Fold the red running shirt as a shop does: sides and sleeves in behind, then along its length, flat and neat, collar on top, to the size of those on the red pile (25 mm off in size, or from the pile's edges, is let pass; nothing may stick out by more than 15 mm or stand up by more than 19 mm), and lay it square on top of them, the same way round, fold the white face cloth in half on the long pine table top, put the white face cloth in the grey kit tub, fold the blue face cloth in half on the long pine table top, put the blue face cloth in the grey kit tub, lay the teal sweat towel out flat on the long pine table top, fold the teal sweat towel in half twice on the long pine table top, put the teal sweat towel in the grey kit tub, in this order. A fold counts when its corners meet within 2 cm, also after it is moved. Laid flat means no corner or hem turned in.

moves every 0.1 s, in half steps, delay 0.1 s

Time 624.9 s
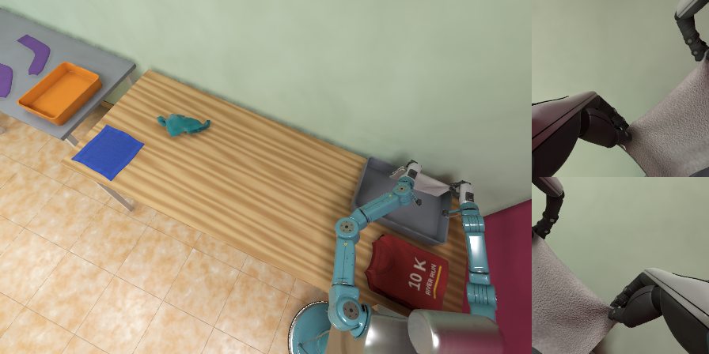C564 R740765376518577562522436574000t516537625i521552626m502549625e735768260 L692764396532577555461564434001t515462625i520446627m503446626e605759318

hold
hold
hold
hold
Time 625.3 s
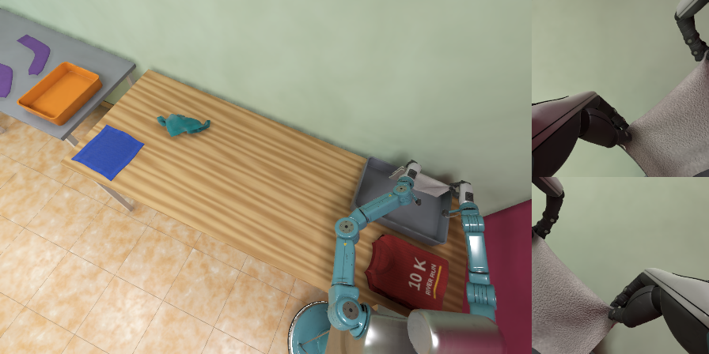C564 R740765376518577561522436574000t516537625i521552626m502549625e735768260 L692764396532577555461564434001t515462625i520446627m503446626e605759318

hold
hold
hold
hold
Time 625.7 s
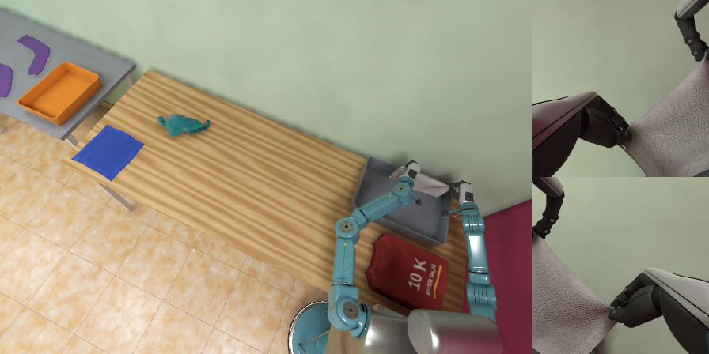C564 R740765376518577561522436574000t516537625i521552626m502549625e735768260 L692764396532577555461564434001t515462625i520446627m503446626e605759318

L501500502
R501502502 L501502502
R503506505 L502504503
R504508507 L504508507
